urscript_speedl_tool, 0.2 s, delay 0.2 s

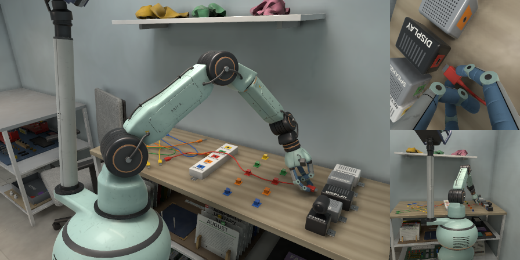R 402 592 877, 37 87 -33, -74 49 46, 24, tips 0 28 103, 17 0 146, -14 -3 143. Base. Camera 622, -1 37 93, 100 3 0

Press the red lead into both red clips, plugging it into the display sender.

speedl(in_tool([-0.001, -0.028, 0.014, 0.09, 0.14, -0.09]), a=5)
rq_move(239)
set_thumb([0.000, 0.000, 0.000])
set_index([0.000, 0.000, 0.000])
set_middle([0.000, 0.000, 0.000])
set_base([0.000, 0.000, 0.00])
